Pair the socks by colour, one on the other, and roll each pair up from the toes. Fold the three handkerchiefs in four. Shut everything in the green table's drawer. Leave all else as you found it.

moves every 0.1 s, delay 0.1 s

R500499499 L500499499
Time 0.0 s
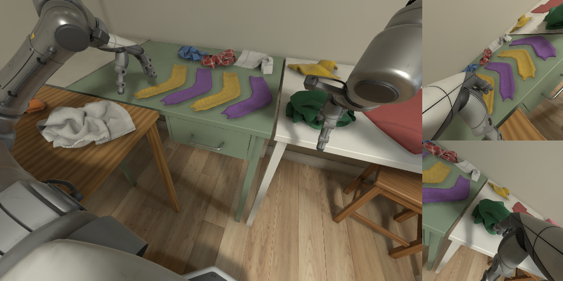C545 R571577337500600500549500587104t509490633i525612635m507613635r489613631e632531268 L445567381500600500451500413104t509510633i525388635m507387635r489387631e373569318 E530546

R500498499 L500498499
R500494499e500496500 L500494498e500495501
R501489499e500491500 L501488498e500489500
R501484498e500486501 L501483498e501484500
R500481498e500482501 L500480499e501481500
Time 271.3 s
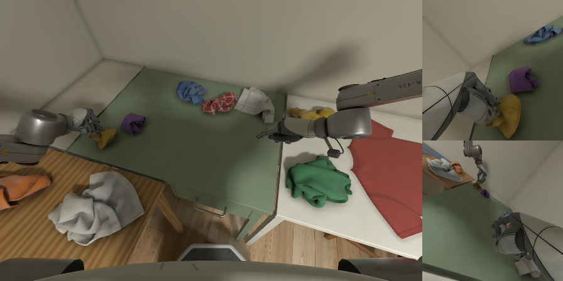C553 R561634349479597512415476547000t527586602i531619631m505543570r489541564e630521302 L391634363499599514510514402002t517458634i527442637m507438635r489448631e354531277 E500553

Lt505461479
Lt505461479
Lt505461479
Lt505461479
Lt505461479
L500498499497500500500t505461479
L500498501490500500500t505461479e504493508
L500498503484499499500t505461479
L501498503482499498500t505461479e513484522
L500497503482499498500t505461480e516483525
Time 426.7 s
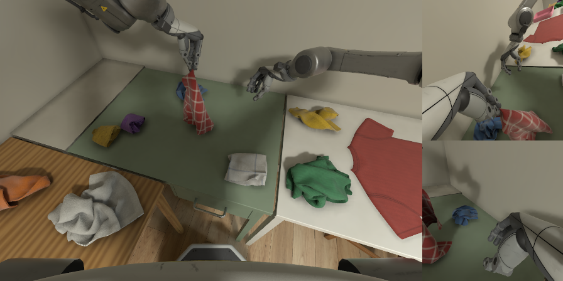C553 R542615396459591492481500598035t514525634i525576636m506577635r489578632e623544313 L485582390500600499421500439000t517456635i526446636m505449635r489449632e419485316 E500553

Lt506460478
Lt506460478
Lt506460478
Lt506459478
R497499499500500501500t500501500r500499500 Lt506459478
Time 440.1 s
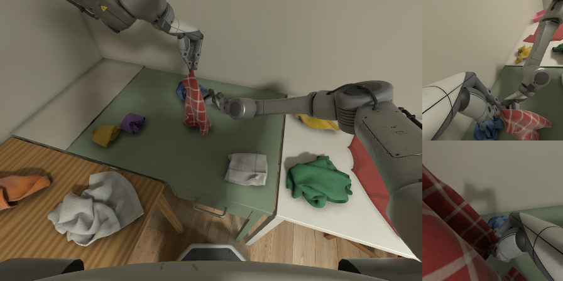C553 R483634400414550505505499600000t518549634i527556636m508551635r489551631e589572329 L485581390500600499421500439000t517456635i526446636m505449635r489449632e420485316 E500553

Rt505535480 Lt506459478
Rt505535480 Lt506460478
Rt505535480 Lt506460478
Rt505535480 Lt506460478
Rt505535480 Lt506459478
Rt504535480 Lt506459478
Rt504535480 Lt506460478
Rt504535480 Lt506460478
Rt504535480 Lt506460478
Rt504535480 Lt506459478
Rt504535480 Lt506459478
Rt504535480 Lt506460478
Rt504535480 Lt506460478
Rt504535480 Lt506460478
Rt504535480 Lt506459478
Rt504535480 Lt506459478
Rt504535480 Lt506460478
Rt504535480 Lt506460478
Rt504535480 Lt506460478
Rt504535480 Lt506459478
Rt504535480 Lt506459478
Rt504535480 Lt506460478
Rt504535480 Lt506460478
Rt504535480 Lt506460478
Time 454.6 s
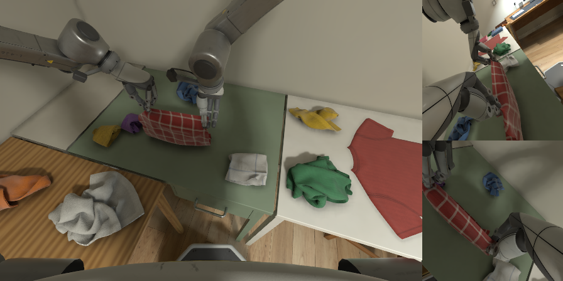C553 R495611346495591460511541591000t519550633i527557637m508552635r489551631e552492324 L446607363500600500400500499000t518455635i526446636m505449636r489449632e376515305 E500553

R494520477t504534480 L494521477t505460478
R495519479t504534480 L495519479t505460478
R496518481t504534480 L496517482t505460478
R497518482t504534480 L496517483t505460478
R497517485t504534480e486512504 L497516484t505460478
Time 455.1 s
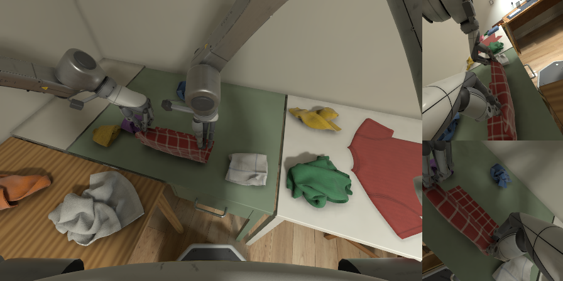C553 R492622335495591460511541591000t519550633i527557636m508552635r489551631e541495324 L443618352500600500400500499000t518455635i526446636m505449636r489449632e371520301 E500553

R497515487t504534480e493515507 L497515486t505460478
R499509491t504534480e498512506 L499509492t505460478
Rt504534480 Lt505460478
Rt504534480 Lt505460478
R501499499t504534480 Lt505460478
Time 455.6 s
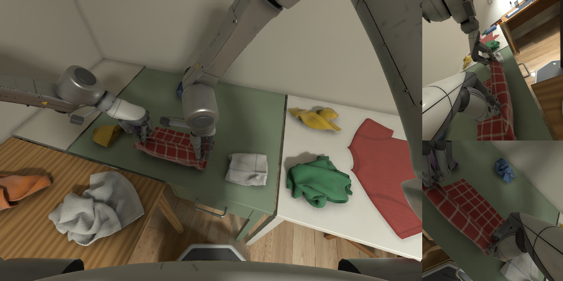C553 R491627331495591459511541591000t518550633i527556636m508552635r489551631e539498325 L442624347500600500400500499000t518455635i526446636m505449636r489449632e369522300 E500553

Rt504534480 Lt505460478
Rt504534480 Lt505460478
Rt504534480 Lt505460478
R501499499t504534480 Lt505460478
Rt504534480 Lt505460478
Rt504534480 Lt505460478
Rt504534480 Lt505460478
Rt504534480 Lt505460478
Rt504534480 Lt505460478
Rt504534480 Lt505460478
R502500502t504534480 L501499501t505460478
R504501510500501500500t504534480 L503501510t505460478
R506503518499502500500t504534480 L506503520500501500500t505460478
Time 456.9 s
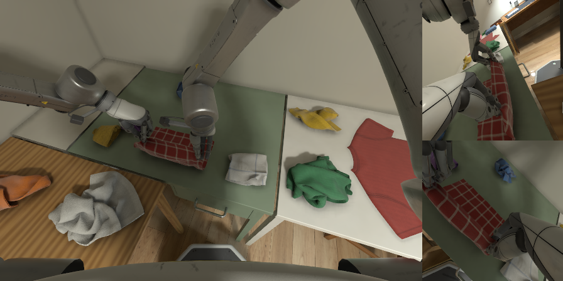C553 R491627332495591460511541591000t519550633i527556636m508552635r489551631e540499326 L442624348500600499400500499000t518455635i526446636m505449636r489449632e370523301 E500553

R507504521t504534480 L507505524500502501500t505460478
R507506520499501501500t504534480 L507506522t505460478
R506506518500502500500t504534480 L506506521501501500500t505460478
R505507517500502500500t504534480 L505508519501502500500t505460478e514512517
R504509516499502500500t504534480 L505511519501503500500t505460478e516512518
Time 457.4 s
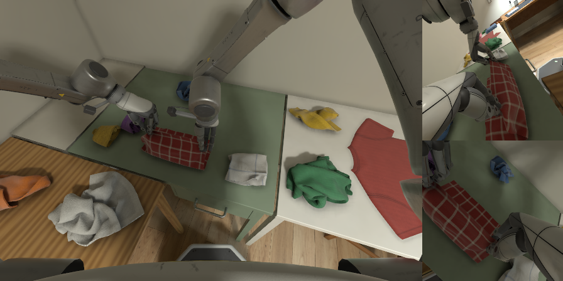C553 R494630342494591458514542590000t519550633i527557636m508552635r489551631e547506330 L445627360500600499400500502000t518455635i526446636m505449636r489449632e377528310 E500553

R505511516499502501500t504534480 L506513520501503500500t505460478e517517519
R506513516499503501500t504534480 L507516520501503500500t505460478
R506515515499503501500t504534480 L506517518500503500500t505460478
R505514512499502500500t504534480 L505517515500503500500t505460478
R504513510499502500500t504534480 L504516513501503501500t505460478
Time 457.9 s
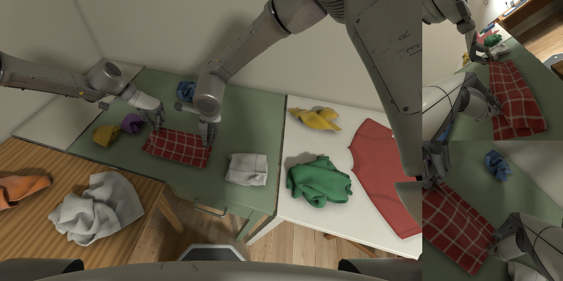C553 R496637351491589456517545588000t519550633i527557636m508552635r489551631e551516334 L447635371500600499400501507000t518455635i526446636m505449636r489449632e385537318 E500553

R503511508t504534480 L503514510501502501500t505460478
R503510507500501501500t504534480 L503513508t505460478
R503509506500501501500t504534480 L503512506501501500500t505460478
R502509505499502500500t504534480 L503511505501502500500t505460478
R502508503t504534480 L502510503t505460478
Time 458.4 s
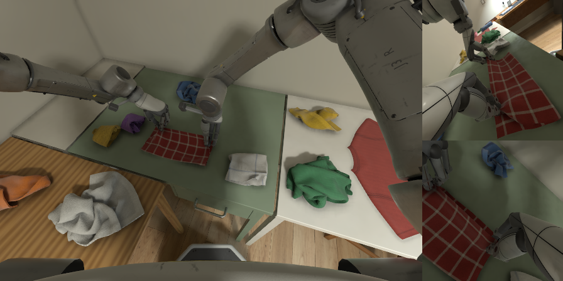C553 R497644356490588455519547586000t519550633i527557636m508552635r489551631e553523336 L449643376500600500401500511000t518455635i526446636m505449636r489449632e389544322 E500553

R502506502t504534480e498510502 L501508502500501500500t505460478
R502503500t504534480e499506501 L501504500500501500500t505460478
Rt504534480e500502500 Lt505460478
Rt504534480 Lt505460478
Rt504534480 L500498499t505460478
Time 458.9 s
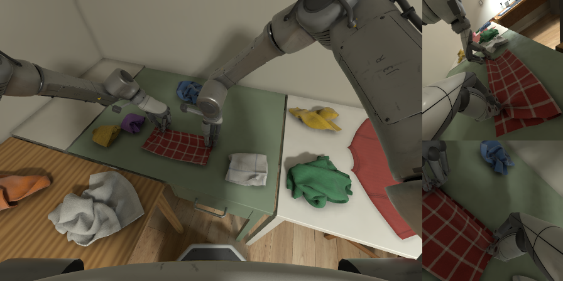C553 R497646357490588454520547586000t519550633i527556636m508552635r489551631e552524336 L449646377500600500401500512000t518455635i526446636m505449636r489449632e390546322 E500553

Rt504534480 Lt505460478
Rt504534480 Lt505460478
Rt504534480 Lt505460478
Rt504534480 L500499499t505460478
Rt504534480 Lt505460478
Rt504534480 Lt505460478
Rt504534480 Lt505460478
Rt504534480 Lt505460478
Rt504534480 Lt505460478
Rt504534480 Lt505460478
Rt504534480 Lt505460478
Rt504533481i492476489 Lt505461478i492523488
R500499498t502521489i495487494m499497496r500506501 Lt503474487i495513494m501503496r500494501
R500499497t498494499i497503498m499513500r500515501 L500499498t499500497i499494500m502489499r500486501
R500499496t496479501i498517499m500520500r500519500 L499499497t497519500i500481500m501475503r500477500
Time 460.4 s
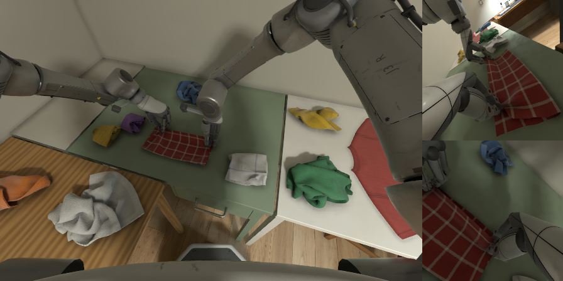C553 R497646356490588454520547586000t519551633i526558637m507553634r489555632e552524336 L449646377500600500401500512000t518454634i526443636m506447635r489445632e390546322 E500553

R500498495500500501500t495472502i499518499m499521501r500520500e505504501 L498499496t496524501i500481500m500481501r500484500
R500498495t496478501i500516499m499516500r500512499e508507502 L498499497t497520501i499484499m500486500r500491499
R500498496t499492500i500506499m499507500e507507502 L498498499t499507500i499494499m500495498r500495499
R501497497i500501500e504504501 L498498500m500498500
R500496498i500499501m500499501e502504501 L497498500t500499500i500501500
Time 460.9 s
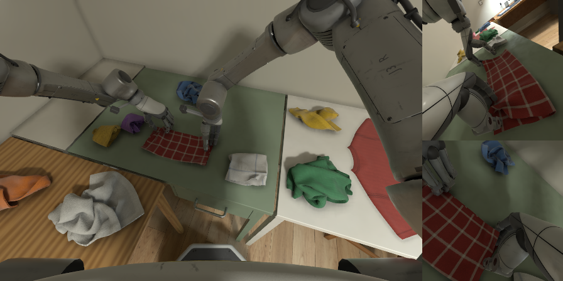C553 R497646355489588454519547586038t514524634i525578635m506577635r489577631e554525336 L447646377500600500401500512037t514476634i525423635m506423635r489424631e389546322 E500553

R501496500 L497497499
R502495501 L497496499
R502494502 L498496499
R502493504 L498494499
R503491505 L498492499
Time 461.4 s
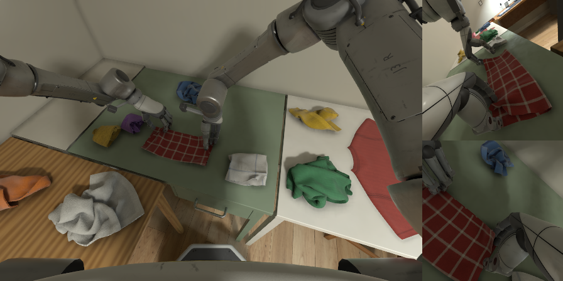C553 R497643356489588454519547586036t514524634i525577636m506576636r489577631e556524336 L445645377500600500401500512036t514476634i525424635m506423636r489423631e388545321 E500553

R503488505 L497489499
R503484505 L498485499
R504481505 L500482498
R510478505503500499500 L506481494500502500500
R517476504505500499500 L513482488500504500500
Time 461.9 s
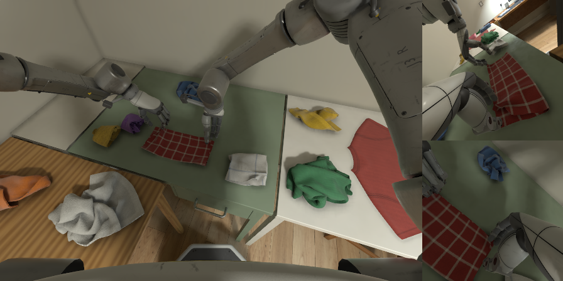C553 R499636359489588454520547586036t514524634i525577636m506576636r489577631e560519335 L444639376500600500401500513036t514476634i525424635m506423636r489423631e387540320 E500553

R519476502506500499500 L517482485500505500500
R520476502506500498500 L517482485500505500500
R520476502506500498500e507476491 L517482486500505500500
R518478502505500498500e506478491 L515484486499504500500
R511486501503500499500 L510489491
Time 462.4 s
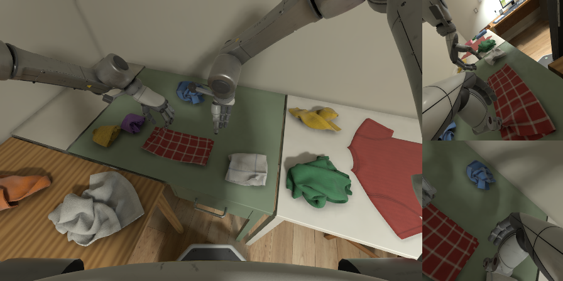C553 R508624361492593465521536591036t514524634i525577636m506576636r489577631e564504330 L452630370500600500402500521036t514476634i525424635m506423636r489423631e387532319 E500553

L504496496500501500500
hold
R501500499
hold
hold
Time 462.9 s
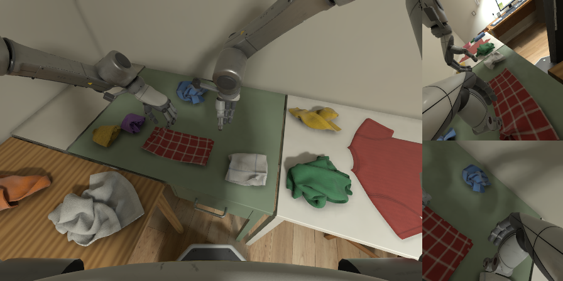C553 R510622362492594466521535591036t514524634i525577636m506576636r489577631e565503329 L454628368500600500403500523036t514476634i525424635m506423636r489423631e387531319 E500553

hold
R502499499 L502498498
hold
hold
hold
L507504493500501500500t500503500i500496500m500497500r500497500
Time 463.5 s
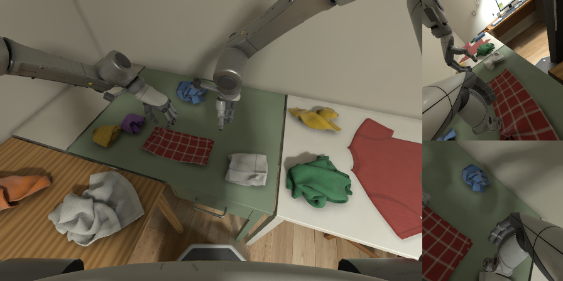C553 R510621362492594466521535591036t514524634i525577636m506576636r489577631e565503329 L454628368500600500403500523036t514476634i525424635m506423636r489423631e387531319 E500553

L514508487t499506500i500493500m500493500r500493500
L517511484500502500500t499509500i500491500m500491500r500491500
L516511485500502500500
L513512487500502500500
L512513488500502500500
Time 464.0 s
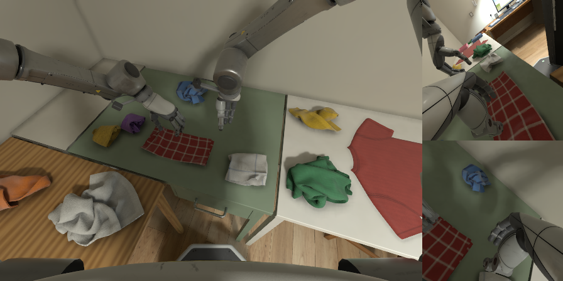C553 R510621362492594466521535591036t514524634i525577636m506576636r489577631e565503329 L461634361500600500403500526054t513485634i525414635m506414636r489413631e389534321 E500553

L510513491500502500500
L509513492500502500500
L507515493
L506517493
L504517495
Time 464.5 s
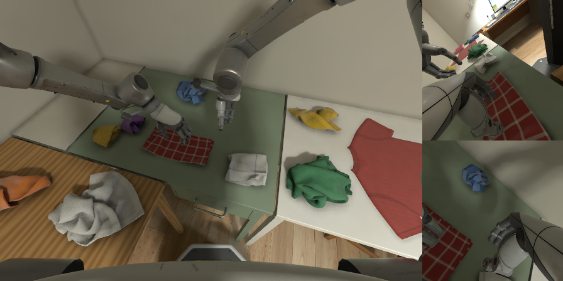C553 R510621362492594466521535591036t514524634i525577636m506576636r489577631e565503329 L465642357500600499404500528055t513485634i525414635m506414636r489413631e391540323 E500553

L504515497
L503512498
L501507498
L500504498
L500503499
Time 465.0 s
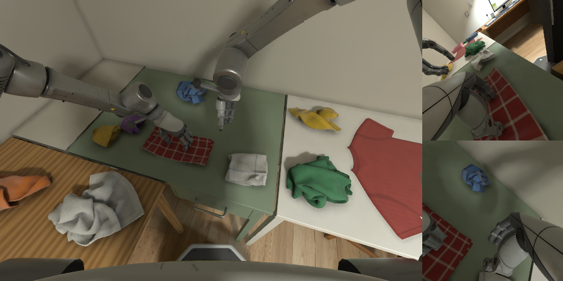C553 R510621362492594466521535591036t514524634i525577636m506576636r489577631e565503329 L466648357500600499404500528055t513485634i525414635m506414636r489413631e392544324 E500553

hold
Lm500499500
Li500499500
hold
Lt500497500i500501500m500501500r500502500
Lt501495500i500505500m500505500r500505500
hold
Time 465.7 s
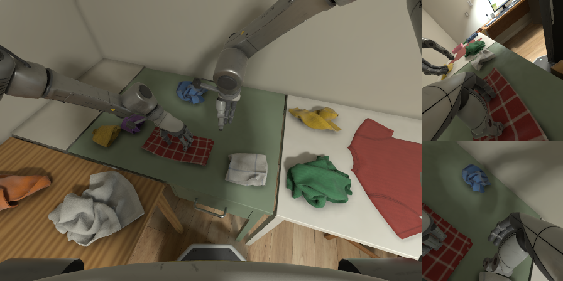C553 R510621362492594466521535591036t514524634i525577636m506576636r489577631e565503330 L466648357500600500404501528052t513483634i525415635m506415635r489415631e392544324 E500553

Lt501495500i500505500m500504500r500505500
Lt501496500i500505500m500504500r500505500
Lt501496500i500505500m500504500r500505500
Lt501496500i500505500m500504500r500505500
Lt501496500i500505500m500504500r500505500
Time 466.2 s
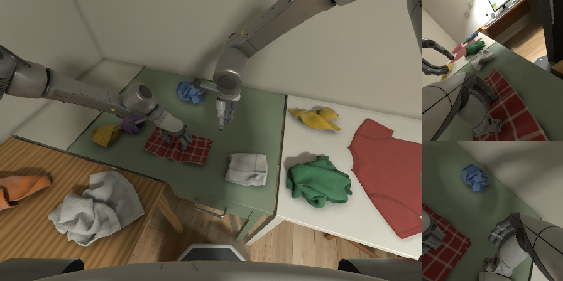C553 R510621362492594466521535591036t514524634i525577636m506576636r489577631e565503329 L466648357500600499404501528040t514478634i525421635m506422635r489423631e392544324 E500553

Lt501496500i500505500m500504500r500505500
Lt501495500i500505500m500504500r500505500
Lt501495500i500505500m500504500r500505500
Lt501495500i500505500m500504500r500505500
Lt501495500i500505500m500504500r500505500
